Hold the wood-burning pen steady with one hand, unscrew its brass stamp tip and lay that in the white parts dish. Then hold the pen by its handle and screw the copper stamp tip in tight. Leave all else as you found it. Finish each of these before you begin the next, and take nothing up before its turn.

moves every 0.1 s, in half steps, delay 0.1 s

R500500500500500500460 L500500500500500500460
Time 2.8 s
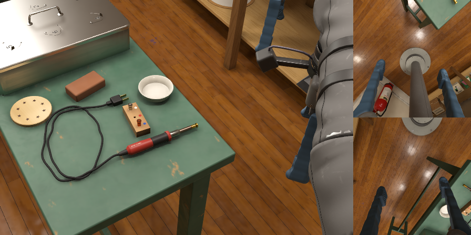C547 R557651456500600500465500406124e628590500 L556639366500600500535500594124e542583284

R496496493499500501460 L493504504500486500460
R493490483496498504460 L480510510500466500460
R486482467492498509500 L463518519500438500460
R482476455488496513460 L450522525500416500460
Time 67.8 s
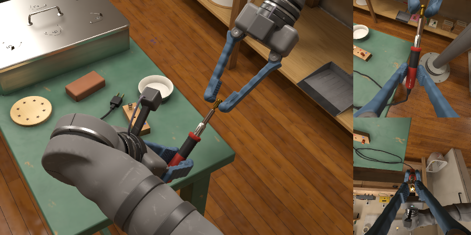C547 R520635384447569450567497426014e607575480 L506657370551571549569500427019e541621291

R500500500425598427500e505470490
R501500501425598427500e504468489
R500500500425598427500e505466488
R500500500424596429500e505468488
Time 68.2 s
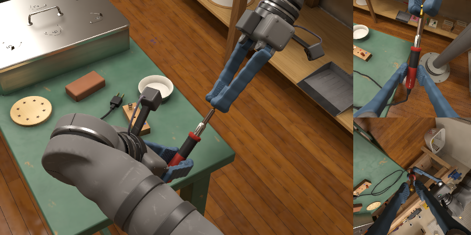C547 R520635384448569449501441419014e608570478 L506657370551571549569500427019e541621291

R500500500424596429500e505466485
R500500500425596427500e505464482
R501500501429592432485e504464480
R500500500452564452500e502472485
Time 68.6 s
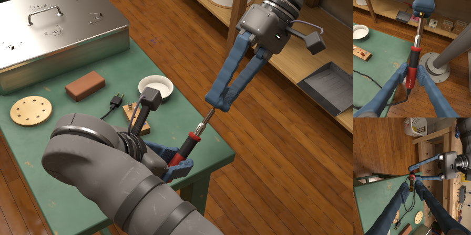C547 R521636384448568449441428464014e608565476 L506657370551571549569500427019e541621291

Re501486492
hold
hold
hold
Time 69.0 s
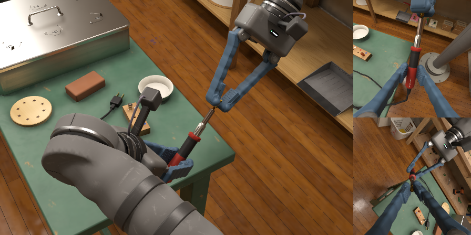C547 R520636384448568449421438498006e608562474 L506657370551571549569500427019e541621291

hold
hold
R500498500525466526500
R500498500551434551500
R500500500569410569500
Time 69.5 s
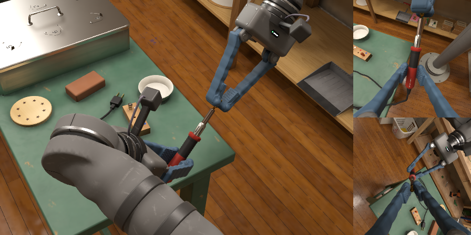C547 R521635384448568449433430476006e608564476 L506657370551571549569500427019e541621291

R500500500572404572500
R500500500575404573500e498532515
R500500503575404573500e498528513
R500498500575404573500e498524510
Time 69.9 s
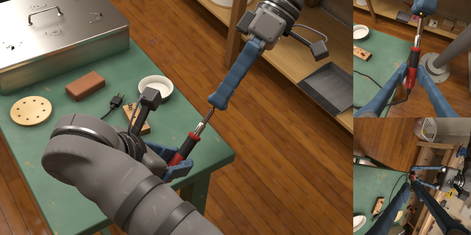C547 R521635384447568449498439421006e608571479 L506657371551571549569500427019e541621291

R500500500575402573500e498526510
R500500500575402573500
R501500501575404573500
R501498501575404573500
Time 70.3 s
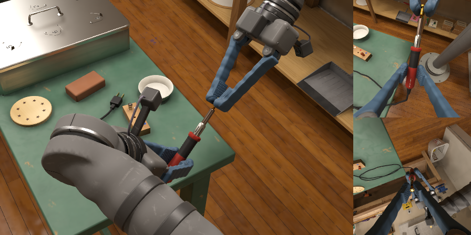C547 R521635384447568449565493424006e607576481 L506657370551571549569500428019e541621291

R500498500575404573500
R500498500575404573500
R500500500575404573500e500516506
R501500501576402574500e500514506
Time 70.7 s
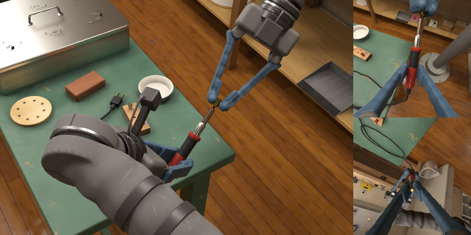C547 R520635384447568449584552483006e607580482 L506657371551571549569500428019e541621291

R501500501576402574500e500514506
R500498500575402573500
R500500500575404573500
R500500500575404573500
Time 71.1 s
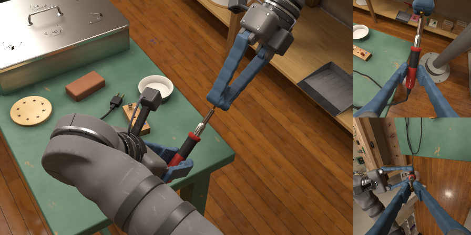C547 R521635384447568449540573556006e607583483 L506657370551571549569500427019e541621291

R500500500573404574500
R500500500575404573500e500514503
R500500500575402573500e500512503
R500500500575402573500e500512503
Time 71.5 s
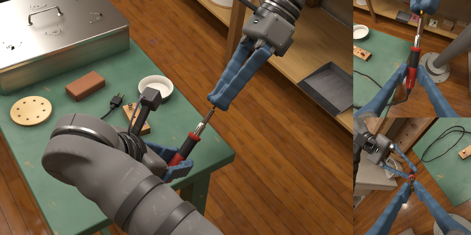C547 R521635384447568449466539586006e606586483 L506657370551571549569500427019e541621291

R500500500571408568500e500514503
R501498501548438548500e501508504
R504496504524470524500
hold
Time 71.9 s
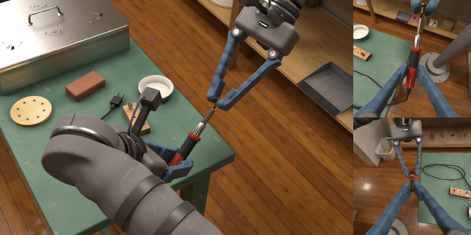C547 R521635385447568449427495568006e607587484 L506657370551571549569500427019e541621291

R501498501
hold
hold
R505490512496504496500
R507482526492510491500
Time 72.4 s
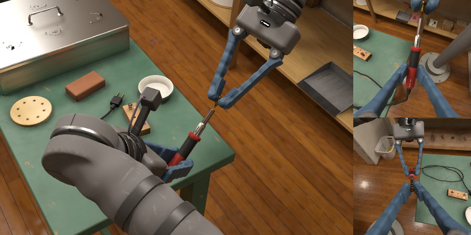C547 R521634385447568449427495568006e607587484 L506657370551571549569500427019e541621291

R506482546490518485500
R496494562490524480500
R480518577495532470500
R463538591502538463500
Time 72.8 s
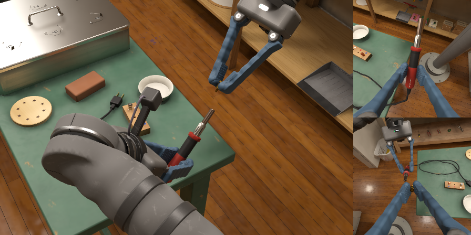C547 R521632394448570451435505576006e611586487 L506657370551571549569500427019e541621291

R452554596507542459500
R447560600511546461500e472478469
R447564603511548464500e467482463
R447562603512548465500e463486458
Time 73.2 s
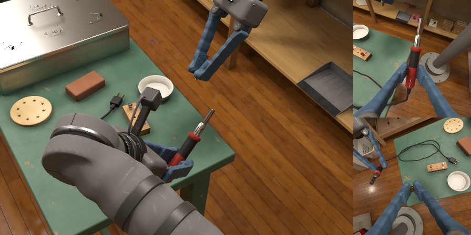C547 R513642411456583466460516590006e608583485 L506657370551571549569500427019e541621291

R447562600512550468500
R447562600515550471500
R450566595517550474500
R455568585516544478500
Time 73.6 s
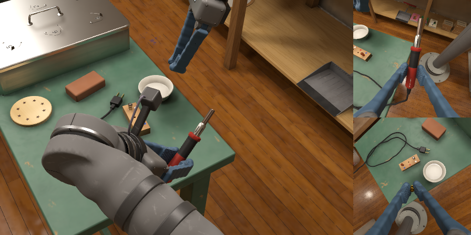C547 R502655432468594486497513599006e599584474 L506657370551571549569500427019e541621291

R463576567512530487500
R473580551e475544474
R481574536e487540488
R487558522
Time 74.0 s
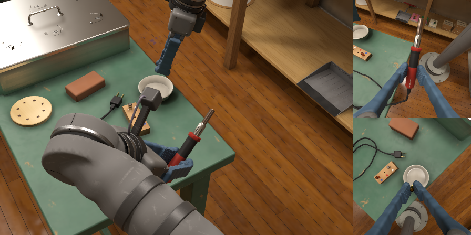C547 R497669442473596495511508599006e593591467 L506657370551571549569500427019e541621291

R494534511
hold
hold
hold
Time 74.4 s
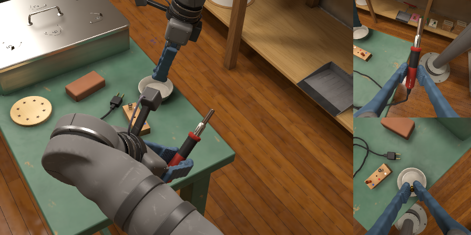C547 R496673443473596495510508599006e593594467 L506657370551571549569500427019e541621291

R493514498
R487526498
R483540496
R485544495
R489538496
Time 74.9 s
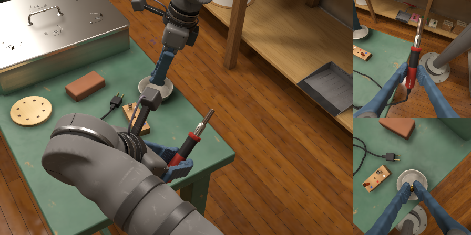C547 R494678443473596495510508599006e591598464 L506657370551571549569500427019e541621291

R496526498500500500510
R499512501500500500507
hold
R500502500
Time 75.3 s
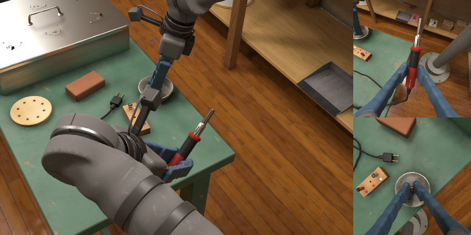C547 R493682443473596495510508599006e590601463 L506657370551571549569500427019e541621291

hold
hold
hold
hold
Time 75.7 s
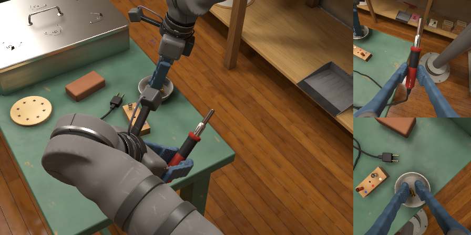C547 R493682443473596495510508599013e590601463 L506657370551571549569500427019e541621291

hold
hold
R500482500
R500462500
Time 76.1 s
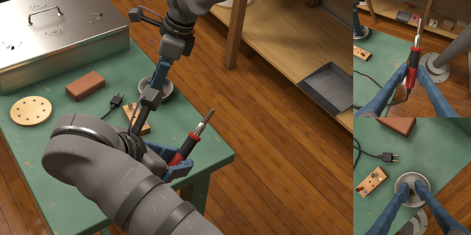C547 R493682443473596495510508599013e590601463 L506657370551571549569500427019e541621291

R499440496e503462503
R498432486501500501508e500456497
R491440460503492503500e495462486
R487454431505482506500e488474471
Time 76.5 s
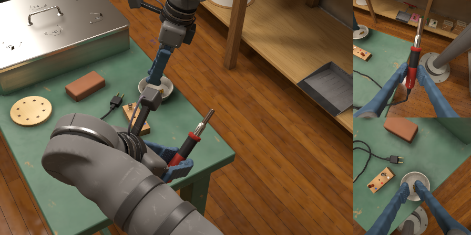C547 R492672441472596495510508599014e591595464 L506657370551571549569500427019e541621291

R481472402507472507500e480484456
R477480389508470509500
R477492387508470509500
R479502398508474509500
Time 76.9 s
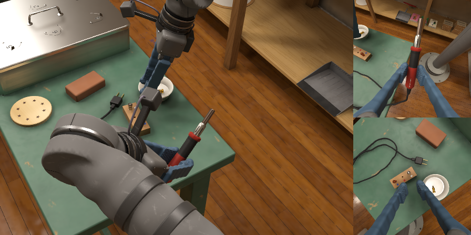C547 R488667421468595495492503600021e586592454 L506657370551571549569500427019e541621291

R486514433505482506500
R492524467
R498520491
hold
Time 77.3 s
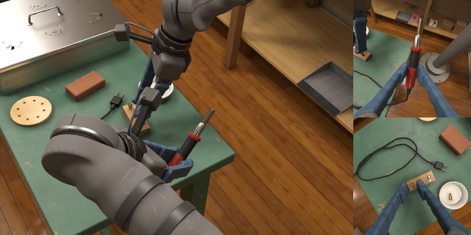C547 R487670413466594495484500599021e584595449 L506657371551571549569500427019e541621291

hold
hold
R497510500
R494518500
R492528499e495516486
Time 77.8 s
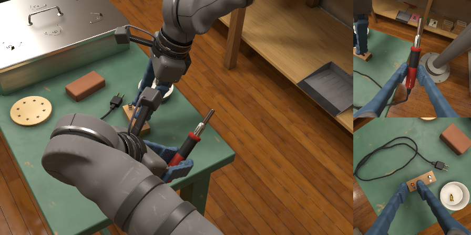C547 R487670413466594494484500599021e584595449 L506657370551571549569500427019e541621291

R490532501e494516484
R493532498
R496528498
R500520500
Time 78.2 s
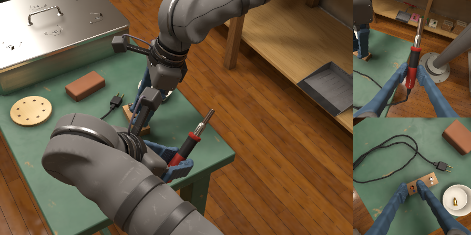C547 R485676413466594494484500599021e583598446 L506657370551571549569500427019e541621291

R499514501
hold
R500504500
hold
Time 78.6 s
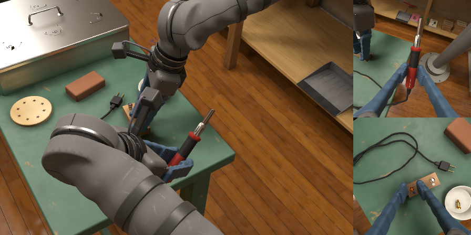C547 R485679413466594494484500599021e583600446 L506657370551571549569500427019e541621291

R500500500500500500478
hold
R500500500
hold
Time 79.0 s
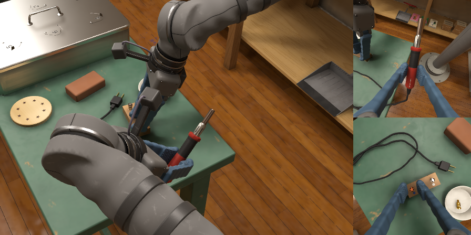C547 R485679413466594494484500599019e583600446 L506657370551571549569500427019e541621291

hold
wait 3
R500494500
R500484500
R500462500
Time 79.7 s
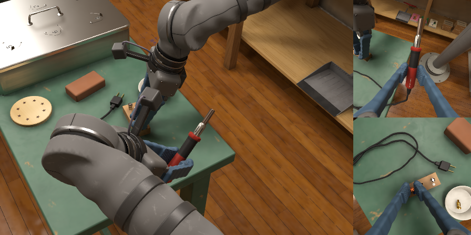C547 R485678413466594494484500599008e583600446 L506657370551571549569500427019e541621291

R504442499499500501500
R520422490492500509500
R542412479482500519500e543426590
R564406467473500529500
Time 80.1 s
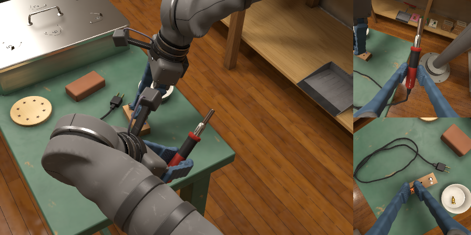C547 R486670412464593493484501599008e585595450 L506657370551571549569500427019e541621291

R580406461467500535500
R591408455462500536500
R592408453461498537500
R592408450461498537500
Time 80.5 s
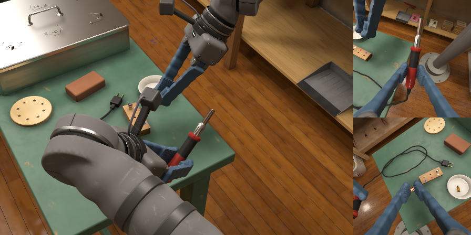C547 R501651405443579476483517597008e601580476 L506657370551571549569500427019e541621291

R592406450461496537500
R591408449458496537500
R585416451460496536500
R561444454469496528500
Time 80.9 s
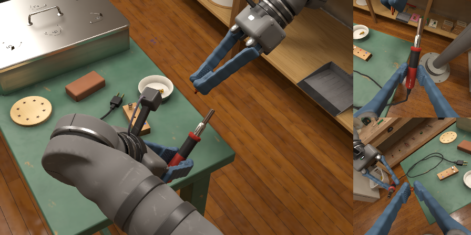C547 R515636397429559461477532592008e612583488 L506657370551571549569500427019e541621291

R534478457481498517500
R509506462
R500518470
R498514483
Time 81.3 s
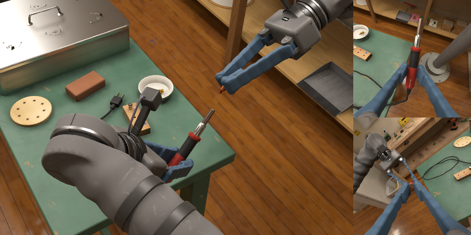C547 R523630389423544453471542586008e615594492 L506657370551571549569500427019e541621291

hold
hold
hold
R496504498
R493508495
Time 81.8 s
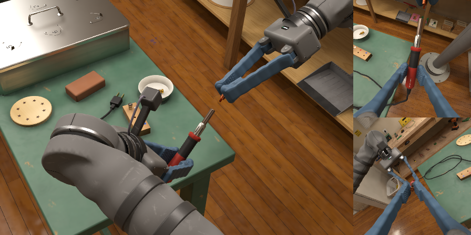C547 R523631387423543453471542586008e613596491 L506657370551571549569500427019e541621291

R489512491
R486512491
R488512492
R491510492
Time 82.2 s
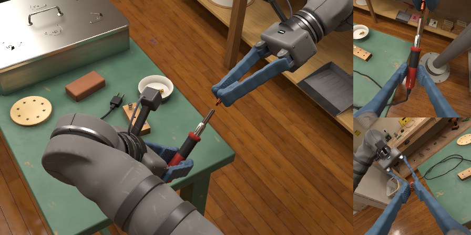C547 R521633386423543453471542586008e611598489 L506657370551571549569500427019e541621291

R495508494
R496504496
hold
hold
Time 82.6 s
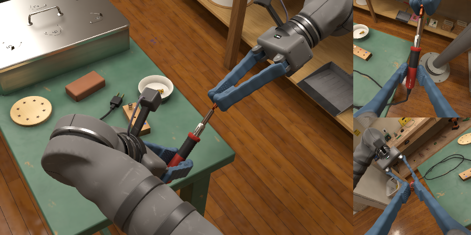C547 R520635385423543453471542586008e610598489 L506657370551571549569500428019e541621291

R499502499491512492500
R497502500483522483500
R497504500476532476500
R497504500473534473500
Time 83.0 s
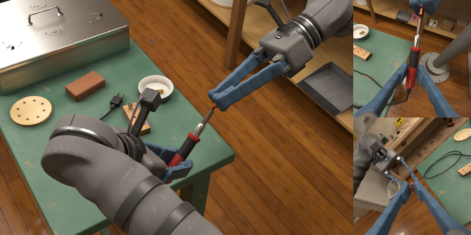C547 R520635385422545456481549585008e609599488 L506657370551571549569500428019e541621291

R500504500473534473500
R500502500476532476500
R499502499483522483500
R499502499
